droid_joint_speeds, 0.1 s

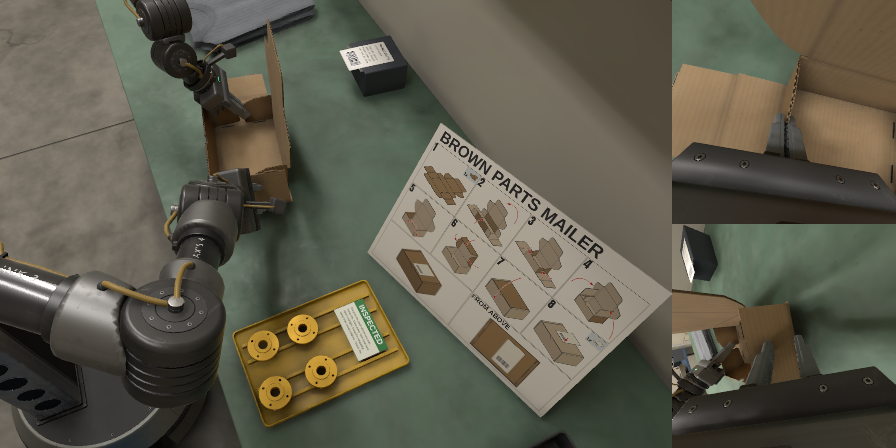R joints 82 44 -109 116 -27 -27 -19, 533 -138 95, 44 49 -75, -14 -79 -60, 29. L joints 86 25 -118 103 -44 -39 -31, 588 153 41, 54 -10 -83, -18 -98 1, 3. Torso joints 815. Base. Camera 435 -743 899, 22 51 -83, 92 -39 0

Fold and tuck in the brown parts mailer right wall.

[0.15, -0.42, 0.10, -0.08, -0.38, -0.07, 0.50, 0.44, 0.00, 0.00, 0.00, 0.00, 0.00, 0.00, 0.00, 1.00, 0.000, 0.000, 0.000, 0.00]
